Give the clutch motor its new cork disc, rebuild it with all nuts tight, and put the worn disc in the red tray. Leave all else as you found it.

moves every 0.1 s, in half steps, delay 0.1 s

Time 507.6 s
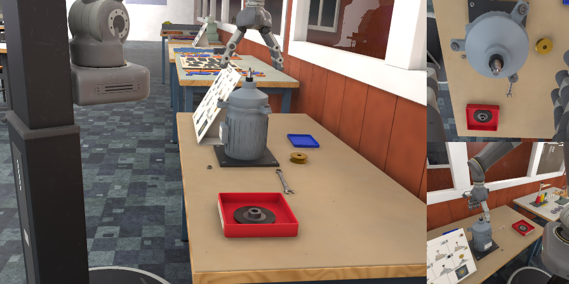C518 R535538589500600500599500512153t500409677i530591678m500590678r470591678e458421550

R515506489t500511499i500487500m500488499r500487500
R530512477m500489499
R547520468t500510499i500490499m500490499r500490499
R560524465t500508500i500489500m500488500r500489500
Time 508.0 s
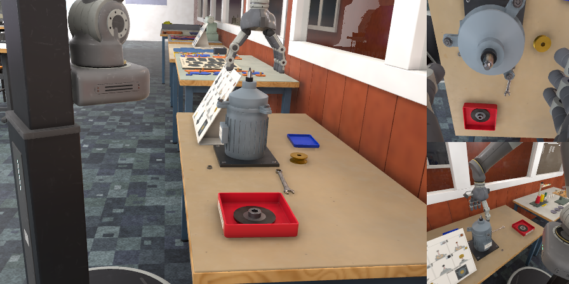C518 R540540586500600500599500512137t500418676i530578678m500579678r470578678e460422550

R569526468t500507500i500488500m500487500r500488500e546528524
R575528473t500507500i500488500m500488500r500488500
R578532481t500507500i500488500m500488500r500489500
R579536489t500507500i500488500m500488500r500488500
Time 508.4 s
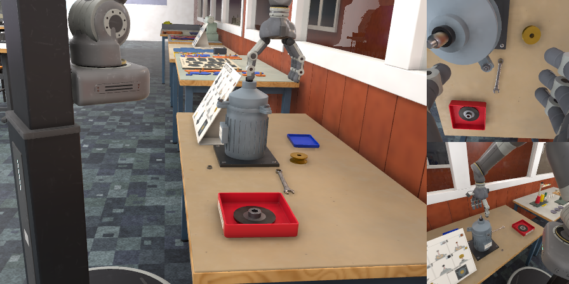C518 R556546579499600500599501512115t500426676i530565678m500565678r470565678e471428555

R576542499t500508499i500488500m500488500r500488500
R571548509t500509499i500495500m500495500r500490500
R563558514t500510499i500495500m500495500r500495500
R553566515t500510500i500497500r500497500
